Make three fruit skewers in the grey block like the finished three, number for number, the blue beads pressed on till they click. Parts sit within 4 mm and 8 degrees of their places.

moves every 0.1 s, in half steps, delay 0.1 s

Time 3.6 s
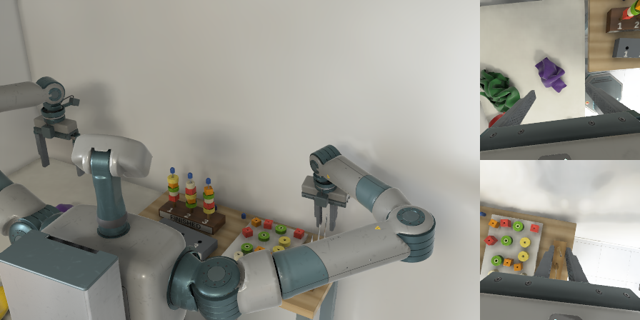C529 R566741581511597523590500456030e593678488 L361718624500600500591500459128e300647564

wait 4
R501496496 L499496496
L499494494
hold
hold
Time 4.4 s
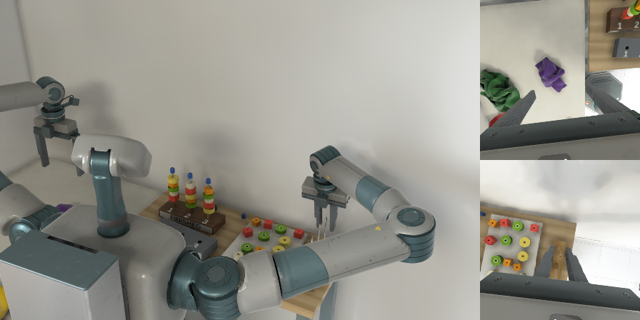C529 R566741581511597523590500456030e593678487 L361717623500600500591500459128e300647564

L500498498
hold
R502502498
R502516498
R504534497
R504552497
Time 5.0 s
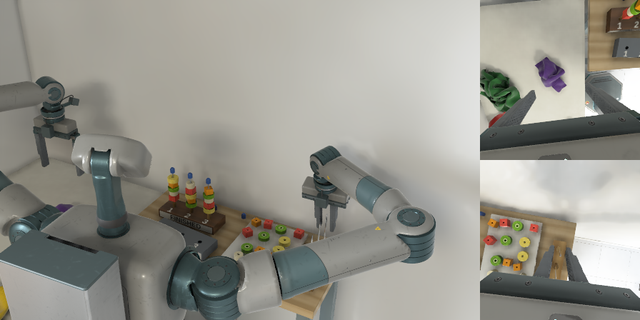C529 R566742581511597523590500456030e593679487 L361717623500600500591500459128e300647564

R502560498
R501552496
R500538498
R500522498
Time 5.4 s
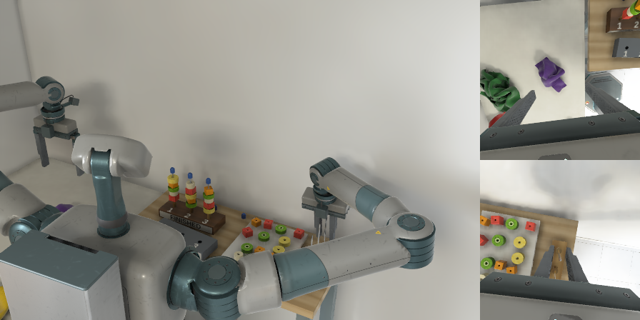C529 R566752581511597523590500456030e594683487 L361717624500600500591500459128e300647564

R500514498
hold
hold
R500500498
